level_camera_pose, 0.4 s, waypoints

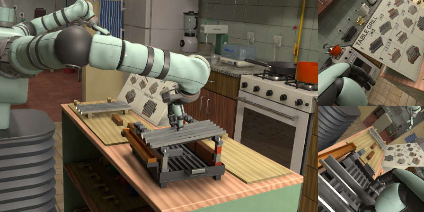R 66 336 999, 11 99 5, -34 -1 94, 18, tips 13 25 104, 18 55 105, 3 56 105. L -255 223 1797, 0 100 -1, -100 0 -2, 40, tips 13 -13 104, 18 -65 105, 3 -66 105. Base. Camera 1340, 1 27 96, 100 -4 0
R517584500511599505466499594018t500500500i500500500m500500500 L436556699500600499400500498040t500500500i500500500m500500500 B500500500

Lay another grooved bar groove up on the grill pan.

R517583500511599505466499594022t500498500i500502500m500502500
